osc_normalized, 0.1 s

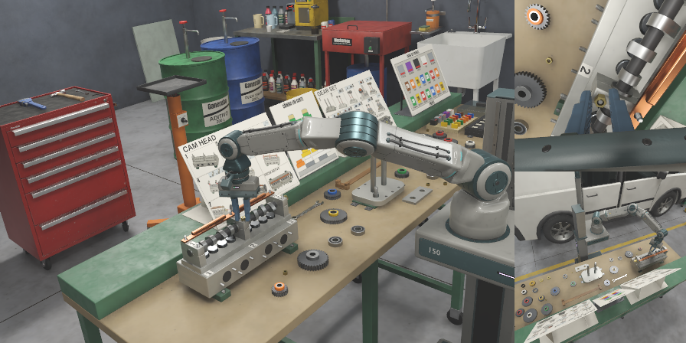R 442 -532 182, 0 0 -100, 51 -86 -1, 20. Base. Camera 1350 480 906, -64 -66 -40, -69 72 -9

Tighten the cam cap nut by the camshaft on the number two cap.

[-0.001, -0.003, 0.001, -0.002, 0.000, 0.344, 0.64, 0.000, 0.000, 0.000]
